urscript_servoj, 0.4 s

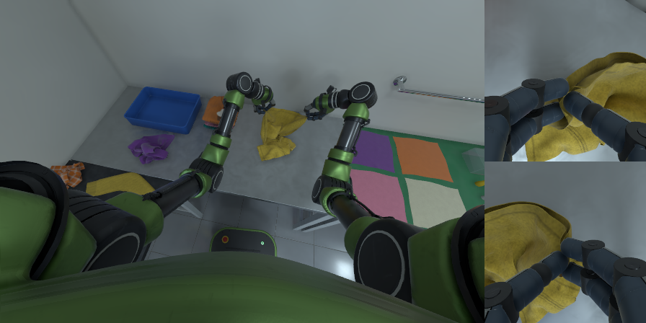R joints 15 30 93 54 -100 102, 680 -262 192, 33 15 -93, -19 -96 -22, 0, tips 0 -6 146, 12 5 148, -12 3 148. L joints -16 34 85 40 -79 118, 699 -49 193, 31 -19 -93, 14 -96 24, 0, tips 0 7 143, 12 -6 145, -12 -7 145. Torso joints 598. Base. Head 5 62. Camera 99 4 784, 46 4 -88, 9 -100 0
servoj([0.2687, 0.5204, 1.6245, 0.9479, -1.7370, 1.7888]) # right
rq_move(255) # right
set_thumb([0.000, -0.006, 0.146]) # right
set_index([0.012, 0.005, 0.148]) # right
set_middle([-0.012, 0.003, 0.148]) # right
servoj([-0.2879, 0.5938, 1.4918, 0.7060, -1.3767, 2.0568]) # left
rq_move(255) # left
set_thumb([0.000, 0.007, 0.143]) # left
set_index([0.012, -0.006, 0.145]) # left
set_middle([-0.012, -0.007, 0.145]) # left
set_torso([0.598])
set_base([0.000, 0.000, 0.0000])
set_head([0.0888, 1.0828])

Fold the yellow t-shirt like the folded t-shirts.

servoj([0.3195, 0.4811, 1.8928, 1.0158, -1.7735, 1.7788]) # right
set_thumb([0.000, 0.013, 0.136]) # right
set_index([0.012, -0.011, 0.140]) # right
set_middle([-0.012, -0.014, 0.139]) # right
servoj([-0.2874, 0.5136, 1.8189, 0.6414, -1.4449, 2.0278]) # left
set_thumb([0.000, -0.004, 0.138]) # left
set_index([0.012, 0.001, 0.141]) # left
set_middle([-0.012, 0.002, 0.141]) # left
set_base([0.000, 0.000, 0.0002])
